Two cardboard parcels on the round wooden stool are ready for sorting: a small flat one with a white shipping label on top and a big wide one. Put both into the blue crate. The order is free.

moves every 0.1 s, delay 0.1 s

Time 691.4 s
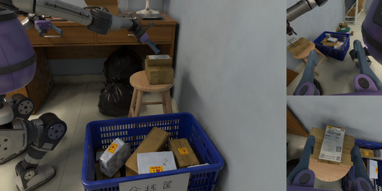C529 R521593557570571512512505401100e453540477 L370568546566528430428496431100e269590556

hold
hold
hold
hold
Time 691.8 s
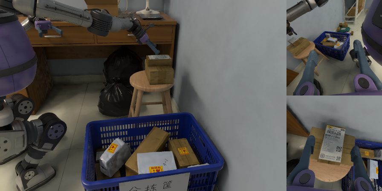C529 R521593557570571512512505401100e453540477 L370568546566528430428496431100e270590556

R503508501
R507518503500499499500
R510526503
R510528503
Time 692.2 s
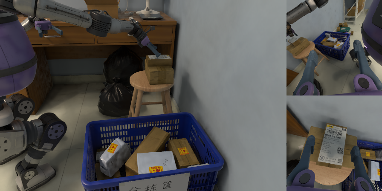C529 R524600558570570513513505401100e451542481 L370568546566528430428496431100e270590556

R508527502
R506524502
R504519501
R502513501
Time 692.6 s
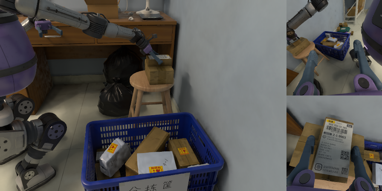C529 R527611559570570513513505401100e444545490 L370568546566528430428496431100e270590556

R502507500
hold
R500500500
R499500500500500500493
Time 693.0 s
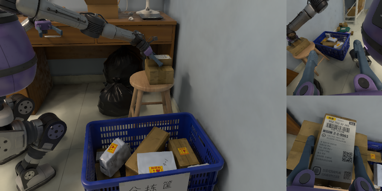C529 R527612559570570513513505401100e442546493 L370568546566528430428496431100e270590556

hold
hold
hold
R501499500
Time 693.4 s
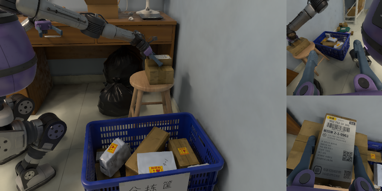C529 R527612559570570513513505401095e442546493 L370568546566528430428496431100e270590556

R501495500
R500489500
R500483500
R500479500
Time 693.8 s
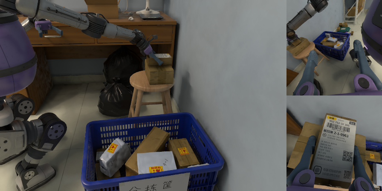C529 R527608559570570513513505401095e445545489 L370568546566528430428496431100e270590556

R500481500
R500486500
R500493500
hold
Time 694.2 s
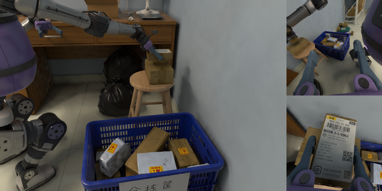C529 R527602559570570513513505401095e448543486 L370568546566528430428496431100e270590556

hold
hold
R495500489500500501500
R490500476501501502500
R487500463502501503500
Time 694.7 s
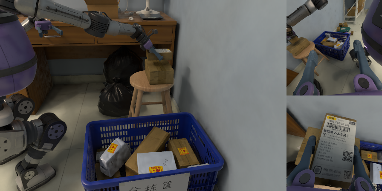C529 R526602557570571513513505401095e450543482 L370568546566528430428496431100e270590556

R483500455502501504500e519499440
R482500451502502504500e515495439
R481502451502502504500
R481505451502501504500
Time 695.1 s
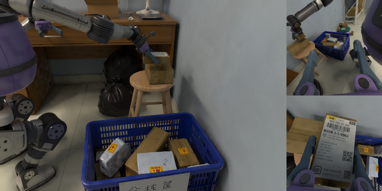C529 R518603536566574514510509401095e459543451 L370568546566528430428496431100e270590556

R483507453502501504500
R483512455502502504500
R483516456502502504500
R484520457502501503500
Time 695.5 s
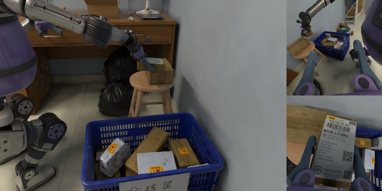C529 R510607516562577515508513401095e458540431 L370568546566528430428496431100e270590556

R484523458501501503500
R485527460501501504500
R485530462502502504500
R485532462502502503500
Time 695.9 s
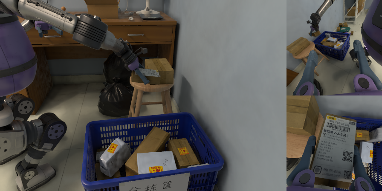C529 R505616500559579516506516401095e456538421 L370568546566528430428496431100e270590556

R485533463501501503500
R486533463501501503500
R486533463502501503500
R485533462502501504500
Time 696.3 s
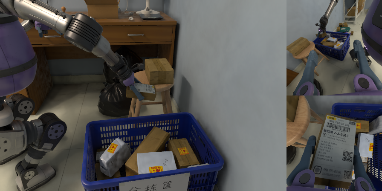C529 R498631484556581517503518402095e453537412 L370568546566528430428496431100e270590556

R485533462501501504500
R485533463501501503500
R486533464502502503500
R488535468502502503500
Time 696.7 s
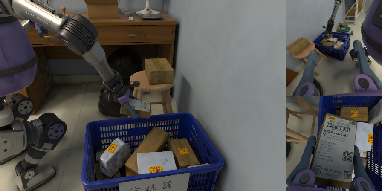C529 R491648465551584519500521402095e449539407 L370568546566528430428496431100e270590556

R490538473501501503500
R492542481501501502500
R494545488501501502500e490532512
R497547494e488537518
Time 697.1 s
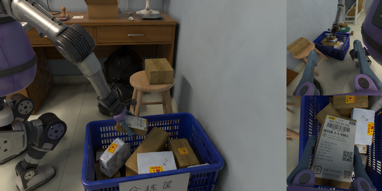C529 R487666454548585520498524403095e445550409 L370568546566528430428496431100e270590556

R500546499501500501500e484541520
R499541500
R499532500
R500521500
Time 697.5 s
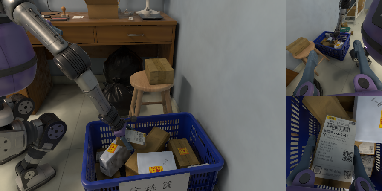C529 R487685453547586521497525403095e437566417 L370568546566528430428496431100e270590556

R500514500500501500505
R500506500
R500501500
hold
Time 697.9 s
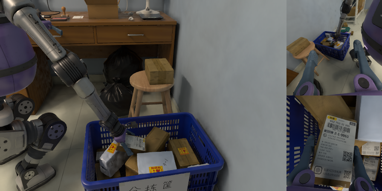C529 R487690453547586521496525403100e435570420 L370568546566528430428496431100e270590556

hold
hold
hold
R495490498
R489478496
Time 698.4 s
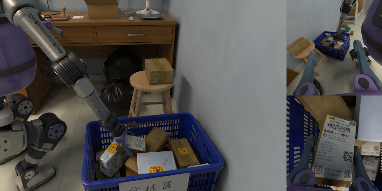C529 R486690453547586521496525403100e436568418 L370568546566528430428496431100e270590556

R486466495499499499500
R486458498
R491453504499498499500
R497452511499496498500
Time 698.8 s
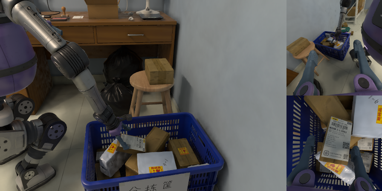C529 R481674452548586520498524403100e443552408 L370568546566528430428496431100e270590556

R503453516499496498500
R506455519499496498500
R509457524499495498500
R512460528499495497500
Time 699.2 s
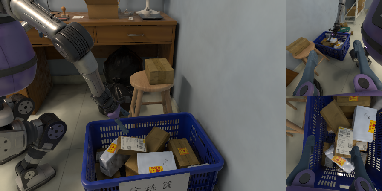C529 R481655458549585521503522403100e447541405 L370568546566528430428496431100e270590556

R515463531499495497500
R516465532498495497500
R518465533498495497500
R517465534499495497500
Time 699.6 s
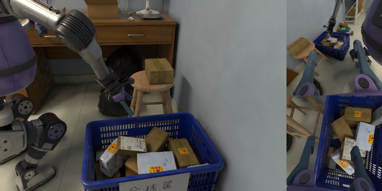C529 R487638471551583523512520403100e450534405 L370568546566528430428496431100e270590556

R517465534499495496500
R517465533498495496500
R517465533498494497500
R517465533498494497500
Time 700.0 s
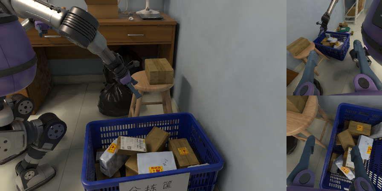C529 R495621488554581525521516404100e453532409 L370568546566528430428496431100e270590556

R518467534499495497500
R517469535499495497500
R517473536498495496500
R517477538498495496500
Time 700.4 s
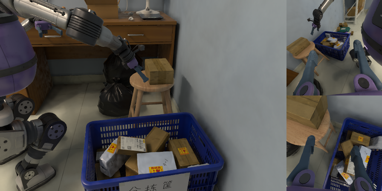C529 R502608501555579527529513405100e455533415 L370568546566528430428496431100e270590556

R517482540499495497500e509507531
R517485541499495497500
R517490543498494496500
R517494544498494496500
